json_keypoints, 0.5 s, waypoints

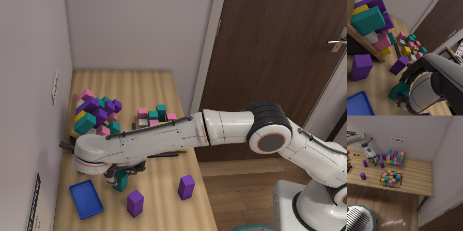R 713 41 64, -1 -4 -100, -29 -96 4, 35, tips 21 36 176, 34 92 178, 9 93 178, -14 57 94, -30 56 85. Base. Camera 511 641 892, 8 -75 -66, -97 -20 12
{"arm": {"points": [715.0, 45.8, 184.0, 721.1, 67.5, 63.1, 705.4, 15.2, 65.2], "thumb": [21.1, 36.1, 176.4], "index": [33.6, 91.7, 178.0], "middle": [8.8, 92.6, 178.0], "ring": [-13.8, 56.8, 94.0], "little": [-30.5, 55.7, 84.9]}, "base": [0.0, 0.0, 0.000]}

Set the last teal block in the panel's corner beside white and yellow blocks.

{"arm": {"points": [711.4, 40.2, 201.9, 714.2, 52.9, 81.4, 704.8, 19.5, 82.7], "thumb": [24.2, 71.4, 165.4], "index": [31.5, 75.3, 172.6], "middle": [8.0, 75.8, 170.8], "ring": [-13.6, 56.9, 86.0], "little": [-28.9, 56.8, 78.2]}, "base": [0.1, -0.2, 0.000]}
